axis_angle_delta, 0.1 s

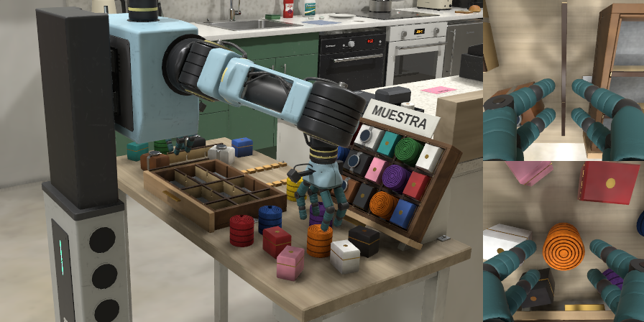R 331 -273 87, 0 0 -100, 0 100 0, 55, tips 19 -36 131, 19 35 131, -19 35 131, -19 -35 131. L 317 349 86, 0 0 -100, 0 -100 0, 17, tips 19 16 131, 19 -17 131, -19 -17 131, -19 17 131. Base. Camera -555 -1282 662, 53 79 -32, 83 -55 1

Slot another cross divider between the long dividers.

right position: 0.0 0.0 0.0; gripper: 5.5; thumb: 0.0 0.0 0.0; index: 0.0 0.0 0.0; middle: 0.0 0.0 0.0; ring: 0.0 0.0 0.0
left position: 0.0 0.1 -0.2; rotation: 0.98 -0.07 0.20 0.1; gripper: 1.7; index: 0.0 0.0 0.0; middle: 0.0 0.0 0.0; ring: 0.0 0.0 0.0
base: 0.0 0.0 0.0
